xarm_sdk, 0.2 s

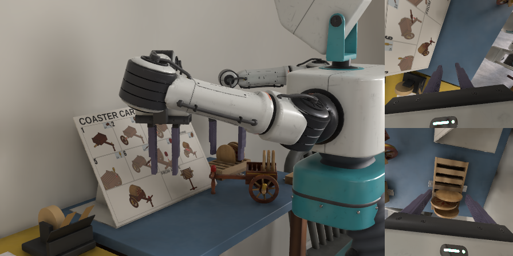R 547 -225 61, 1 0 -100, 100 0 1, 104. L 400 250 148, 0 0 -100, -86 -51 0, 40. Camera -361 1077 492, 62 -76 -21, -78 -63 -1
right.set_servo_cartesian([546.6, -225.2, 60.6, 179.6, -0.1, 90.2])
right.set_gripper_position(689)
left.set_servo_cartesian([399.9, 250.2, 148.1, -179.9, -0.2, -59.5])
left.set_gripper_position(264)

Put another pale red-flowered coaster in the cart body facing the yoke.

right.set_servo_cartesian([546.6, -224.9, 60.6, 179.7, -0.2, 90.2])
right.set_gripper_position(444)
